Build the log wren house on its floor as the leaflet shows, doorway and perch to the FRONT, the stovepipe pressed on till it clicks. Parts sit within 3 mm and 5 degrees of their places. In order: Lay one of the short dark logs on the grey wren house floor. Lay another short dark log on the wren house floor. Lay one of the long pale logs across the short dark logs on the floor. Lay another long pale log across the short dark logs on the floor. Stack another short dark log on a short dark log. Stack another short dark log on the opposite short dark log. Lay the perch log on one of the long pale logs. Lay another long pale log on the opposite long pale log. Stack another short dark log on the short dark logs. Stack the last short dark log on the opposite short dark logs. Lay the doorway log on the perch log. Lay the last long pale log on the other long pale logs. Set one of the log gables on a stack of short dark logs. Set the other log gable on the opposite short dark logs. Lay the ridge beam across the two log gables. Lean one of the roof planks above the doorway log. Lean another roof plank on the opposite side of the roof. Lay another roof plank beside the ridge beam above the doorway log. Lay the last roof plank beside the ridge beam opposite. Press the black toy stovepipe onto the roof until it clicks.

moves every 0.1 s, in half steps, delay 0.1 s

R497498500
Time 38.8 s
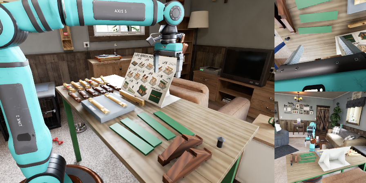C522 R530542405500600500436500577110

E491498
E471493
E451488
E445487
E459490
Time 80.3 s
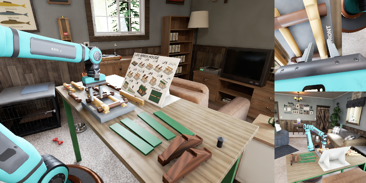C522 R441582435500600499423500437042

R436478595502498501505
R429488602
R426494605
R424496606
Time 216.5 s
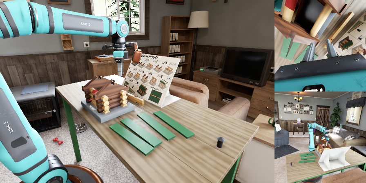C522 R477554450500600500514500599034

R521522541500546500500
R521528542500544500500
R520532542500544500500
R520542544502544499500
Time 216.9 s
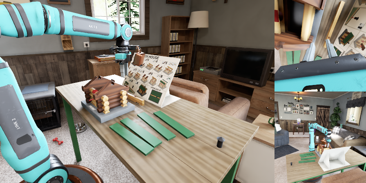C522 R481558457500600500542500591034

R521552541502546499500
R522568541502546499500
R520584540500544500500
R515594531500534500500
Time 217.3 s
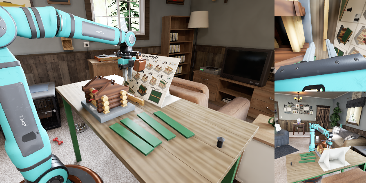C522 R485569465500600500566500575034

R511594520500524500500
R504576510
R502556504
R500532500
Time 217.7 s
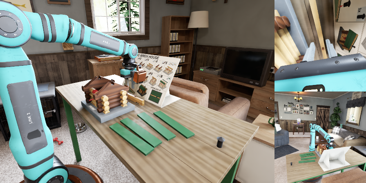C522 R487585469500600500576500565034

R498516499
R498504499
hold
hold
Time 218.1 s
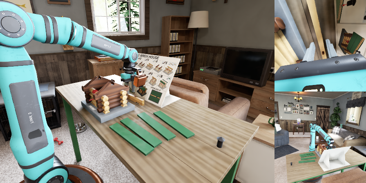C522 R487589469500600500576500565034

R500516497500502500500
R500534500
R500548500
R498544499
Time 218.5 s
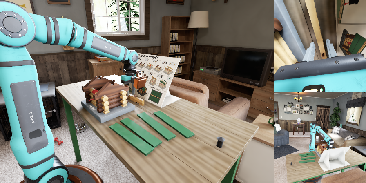C522 R487594470500600500576500565034

R498528499
R498514496
R498504499
hold
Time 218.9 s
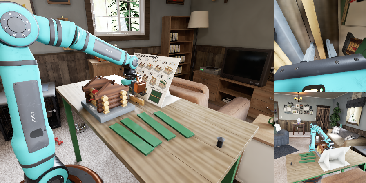C522 R487598469500600500576500565034

hold
R498496499500500500477
hold
hold
R501498498
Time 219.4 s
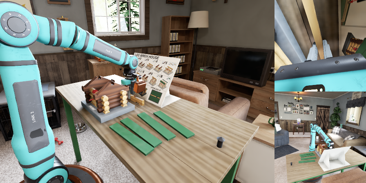C522 R487598469500600500576500565015

hold
R500498497500500500495
R498498499500500500504
hold
hold
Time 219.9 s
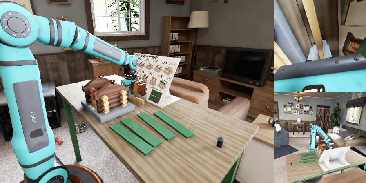C522 R487598469500600500576500565015

R498480499
R498456499
R497424497
R492400494
R485382487
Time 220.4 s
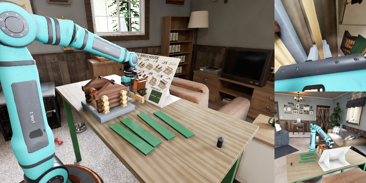C522 R487589469500600500576500565015

R474376478
R460378466
R450384457
R438394447500502500500
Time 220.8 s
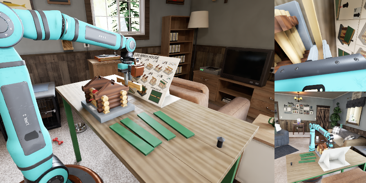C522 R482568465500600500576500565015

R427406438
R416422429
R411438426
R412460427500502500500
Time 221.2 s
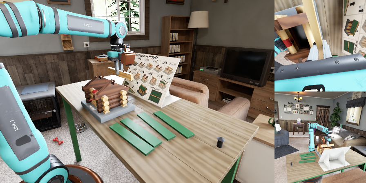C522 R468552454500600500577500564015

R420480433
R438500449
R457514465
R477520481
